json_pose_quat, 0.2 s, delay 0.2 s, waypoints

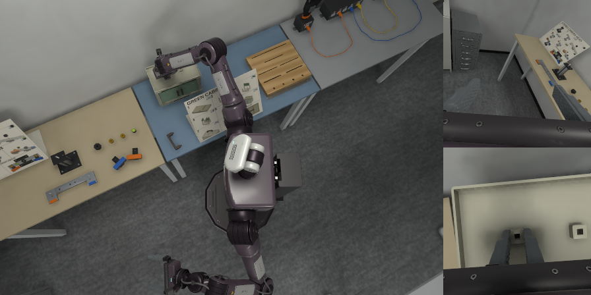R 446 -605 991, 13 -32 -94, -92 -38 0, 19. L 428 372 1179, 90 -13 -42, 2 -94 33, 110. Base. Camera 173 215 2406, -2 -27 -96, -100 1 2
{"right": {"position": [0.446, -0.605, 0.991], "rotation": [0.097, 0.818, -0.548, 0.143], "gripper": 0.019}, "left": {"position": [0.428, 0.372, 1.179], "rotation": [0.136, 0.836, 0.095, 0.523], "gripper": 0.110}, "base": [0.000, 0.000, 0.000]}

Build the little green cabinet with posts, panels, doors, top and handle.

{"right": {"position": [0.450, -0.603, 0.982], "rotation": [0.097, 0.819, -0.547, 0.144], "gripper": 0.000}, "left": {"position": [0.426, 0.371, 1.179], "rotation": [0.141, 0.836, 0.091, 0.522]}}
